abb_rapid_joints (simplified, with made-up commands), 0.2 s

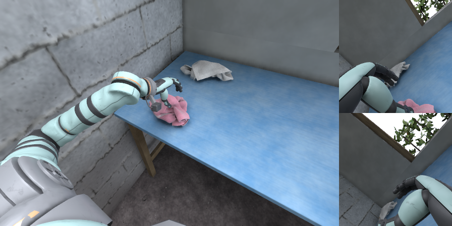R joints 28 86 -59 119 59 48 78, 433 -228 999, 17 97 17, 99 -17 0, 56, tips 13 5 104, 18 74 105, 3 73 105. L joints 12 59 1 132 60 -75 64, 476 296 980, 34 -17 -92, -94 1 -35, 56, tips 12 -5 105, 18 -74 105, 3 -73 105. Torso joints 240. Base. Head 34 41. Camera 128 47 1364, 53 42 -74, 56 -83 -7
T_ROB_R: MoveAbsJ [27.8,86.3,-59.4,119.2,58.7,47.7,78.3], v10, fine, tool0;
T_ROB_R: g_MoveTo 56.2;
T_ROB_R: Set_thumb [12.8,4.9,103.9];
T_ROB_R: Set_index [18.0,74.1,105.1];
T_ROB_R: Set_middle [3.0,73.3,105.0];
T_ROB_L: MoveAbsJ [11.8,59.3,1.1,131.8,60.1,-74.8,64.5], v10, fine, tool0;
T_ROB_L: g_MoveTo 56.0;
T_ROB_L: Set_thumb [12.5,-5.0,104.7];
T_ROB_L: Set_index [17.9,-73.8,105.3];
T_ROB_L: Set_middle [3.1,-73.4,105.2];
Set_torso [239.9];
Set_base [0.0,0.0,0.0];
Set_head [34.3,41.3];

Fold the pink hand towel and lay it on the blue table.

T_ROB_R: g_MoveTo 56.6;
T_ROB_R: Set_thumb [12.8,4.6,103.9];
T_ROB_R: Set_index [18.0,74.2,105.1];
T_ROB_R: Set_middle [3.1,72.7,105.0];
T_ROB_L: MoveAbsJ [15.3,64.4,-1.1,129.5,68.4,-81.2,67.7], v150, fine, tool0;
T_ROB_L: g_MoveTo 56.4;
T_ROB_L: Set_thumb [12.5,-4.7,104.7];
T_ROB_L: Set_index [17.9,-73.1,105.3];
T_ROB_L: Set_middle [3.2,-72.7,105.3];
